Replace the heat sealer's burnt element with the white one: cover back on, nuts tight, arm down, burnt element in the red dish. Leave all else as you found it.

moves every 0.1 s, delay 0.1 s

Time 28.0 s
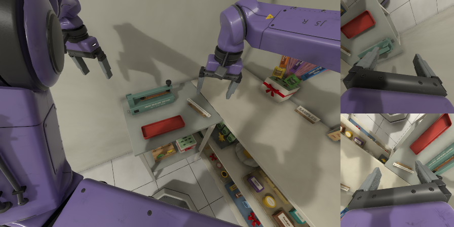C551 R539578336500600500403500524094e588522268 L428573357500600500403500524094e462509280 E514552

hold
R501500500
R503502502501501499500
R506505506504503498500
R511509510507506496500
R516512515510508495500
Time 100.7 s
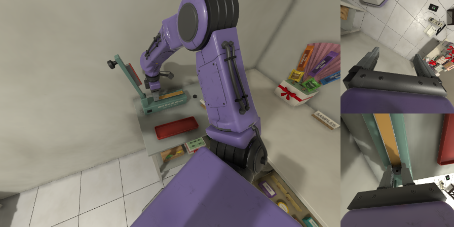C551 R479626378501600501540500408024e517519323 L357572233500600500430500429094e440509224 E455552

R500499499499422500500
R500499499499422500500
R500499498499422500500
R500499498499425500500
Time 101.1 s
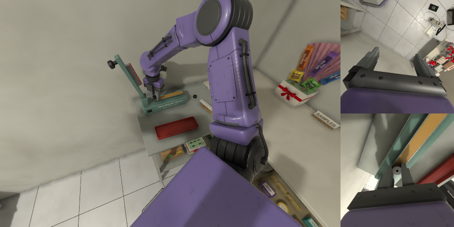C551 R479625378500600501595500469024e527521329 L357572233500600500430500429094e440509224 E455552

R500499499499445500500
R500499499499468500500
hold
hold
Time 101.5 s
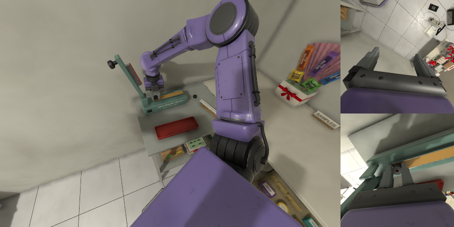C551 R479625378500600500597500526024e535525334 L357572233500600500430500429094e440509224 E455552

hold
hold
R500499498500523500510
R500499498500547500507
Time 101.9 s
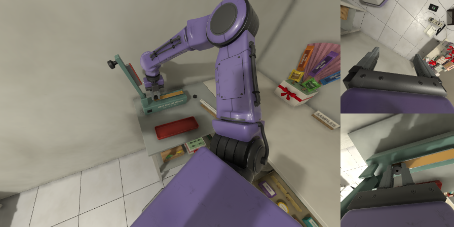C551 R479625378500600500596500527024e535525335 L357572233500600500430500429094e440509224 E455552

R500500499500567500500
R500500500500575500500
R500500501500578500500e465488479
R500500501500578500500
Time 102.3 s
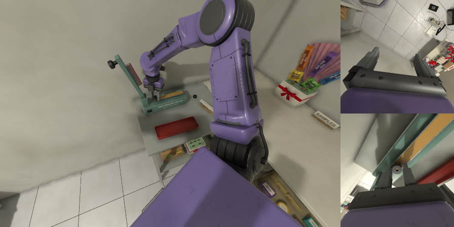C551 R479625378500600500592500461031e529522331 L357572233500600500430500429094e440509224 E455552

R500500500500578500500
R500499500500578500500
R500499500500579500500
R500499500500579500500
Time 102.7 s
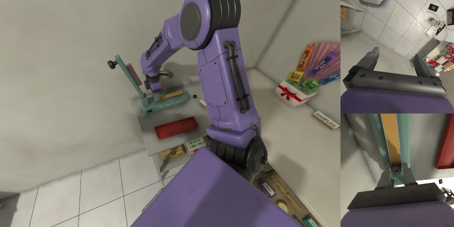C551 R479626378500600500531500405031e518519324 L357573233500600500430500429094e440509224 E455552

R500500500500579500500
R500500500500578500500
R500500500500578500500e469506481
R500500500500578500500
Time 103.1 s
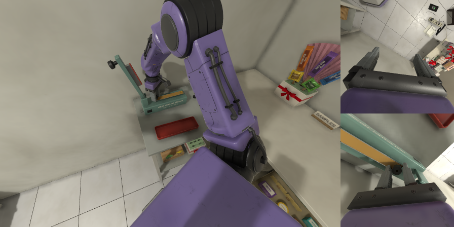C551 R479626378500600500449500414031e509519318 L357573233500600500430500429094e440509224 E455552

R500500500500579500500
R500500500500579500500
R500499500500579500500
R500500500500575500500
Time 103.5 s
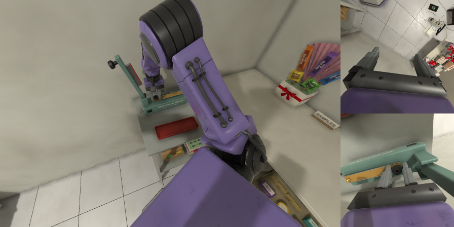C551 R479626378500600500402500483031e500522313 L357573233500600500430500429094e440509224 E455552

R500499500500555500500
hold
hold
R500500500
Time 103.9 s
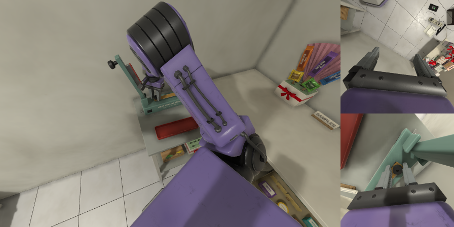C551 R479625378500600500408500539031e496524310 L357573233500600500430500429094e440509224 E455552

hold
hold
R500500500500477500485e503499502
R500500500500453500500
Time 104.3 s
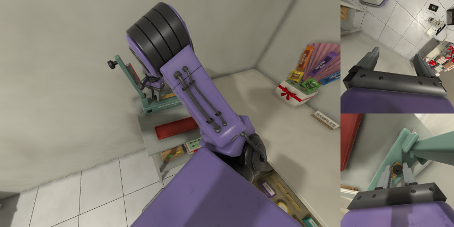C551 R479625378500600500408500540031e495524310 L357573233500600500430500429094e440509224 E455552

R500500500500433500500
R500500500500425500500
R500500500500422500500
R500500500500421500500
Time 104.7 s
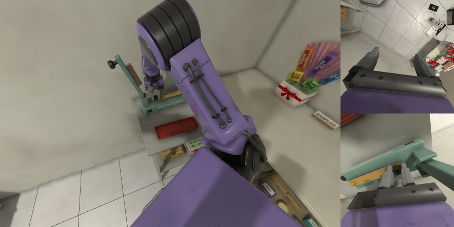C551 R479625378500600500404500473024e499522312 L357572233500600500430500429094e440509224 E455552

R500500500500421500490e525493515
R500500500500421500500
R499500500500421500500
R499500500500421500500
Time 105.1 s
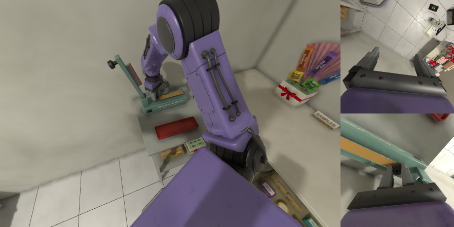C551 R479625378500600500457500410024e507520317 L357572233500600500430500429094e440509224 E455552

R499500499500421500500
R499500499500422500500
R499500499500422500500e530503519
R499500499499421500500
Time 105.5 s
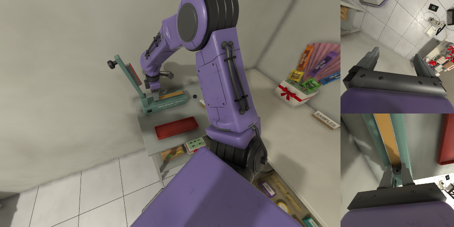C551 R479625378500600500539500408024e517519323 L357572233500600500430500429094e440509224 E455552

R499500499499421500500
R499500499499421500500
R500500498499421500500
R500500498499425500500
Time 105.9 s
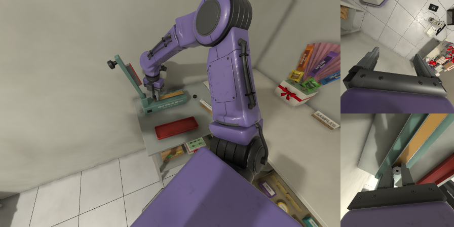C551 R479625378500600501595500470024e526521329 L357572233500600500430500429094e440509224 E455552

R500500498499445500500
R500500498499468500500
hold
hold
